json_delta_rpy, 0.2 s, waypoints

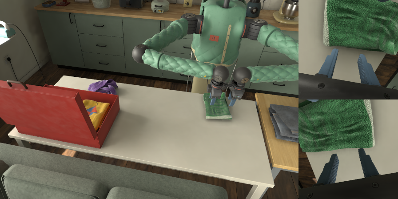R 701 -35 910, -17 -3 -98, 98 12 -17, 41. L 687 75 909, -17 -3 -98, -98 -12 17, 41. Base. Camera 1766 -191 1739, -76 -16 -64, -21 98 1

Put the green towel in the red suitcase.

{"right": {"position": {"x": 37.8, "y": 3.5, "z": -13.8}, "rotation": {"roll": 0.1, "pitch": 2.6, "yaw": 1.0}}, "left": {"position": {"x": 35.1, "y": 1.2, "z": -12.9}, "rotation": {"roll": 0.2, "pitch": 2.6, "yaw": 1.5}}}
